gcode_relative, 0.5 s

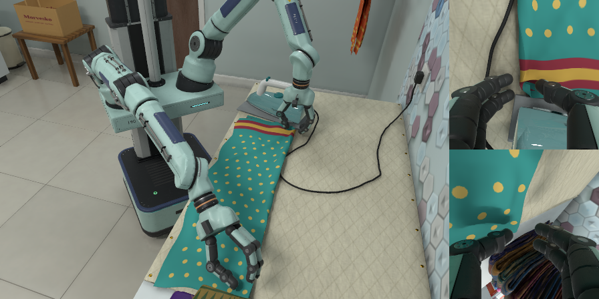R 1032 -121 763, 83 9 -55, 36 67 65, 35, tips 0 -31 176, 15 27 178, -15 27 178. L 549 383 745, 0 0 -100, -71 -70 0, 36, tips 0 31 176, 15 -28 178, -15 -28 178. Camera 1409 -350 1492, -70 35 -62, 45 89 -1

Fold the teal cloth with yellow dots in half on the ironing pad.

T1 G91 G1 X-1.5 Y-1.3 Z25.8 A0.0 B0.0 C0.0 S38.6
T2 G91 G1 X-1.7 Y-0.9 Z22.9 A0.0 B0.0 C0.0 S38.8
